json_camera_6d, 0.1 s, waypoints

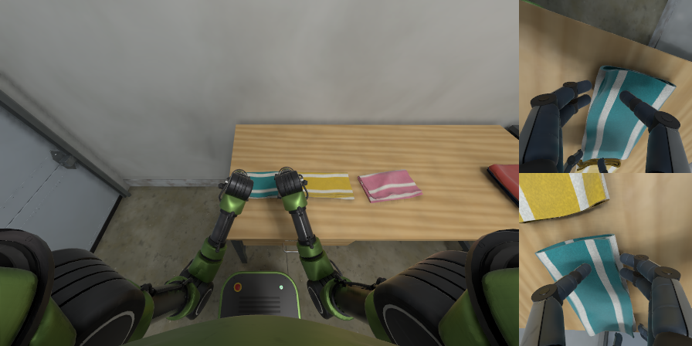R 105 76 792, 0 46 89, -15 88 -45, 40, tips 0 -29 146, 12 28 147, -12 28 146. L -77 86 784, 0 46 89, -18 -87 45, 40, tips 0 29 145, 12 -28 146, -12 -28 147. Base. Head 0 54. Camera 1534, 0 -58 -81
{"right": {"position": [0.105, 0.076, 0.792], "rotation": [0.988, 0.136, -0.067, -0.152, 0.878, -0.455], "gripper": 0.040, "thumb": [0.000, -0.029, 0.146], "index": [0.012, 0.028, 0.147], "middle": [-0.012, 0.028, 0.146]}, "left": {"position": [-0.077, 0.086, 0.784], "rotation": [-0.983, 0.164, -0.081, -0.183, -0.872, 0.454], "gripper": 0.040, "thumb": [0.000, 0.029, 0.145], "index": [0.012, -0.028, 0.146], "middle": [-0.012, -0.028, 0.147]}, "base": [0.000, 0.000, 0.000], "head": [0.001, 0.950]}

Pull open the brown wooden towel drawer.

{"right": {"position": [0.123, 0.063, 0.762], "rotation": [0.988, 0.137, -0.066, -0.152, 0.883, -0.443], "gripper": 0.040, "thumb": [0.000, -0.029, 0.146], "index": [0.012, 0.029, 0.147], "middle": [-0.012, 0.029, 0.147]}, "left": {"position": [-0.095, 0.067, 0.758], "rotation": [-0.983, 0.166, -0.079, -0.183, -0.879, 0.441], "gripper": 0.041, "thumb": [0.000, 0.029, 0.145], "index": [0.012, -0.029, 0.147], "middle": [-0.012, -0.028, 0.147]}, "base": [0.000, 0.001, 0.000], "head": [-0.002, 0.950]}
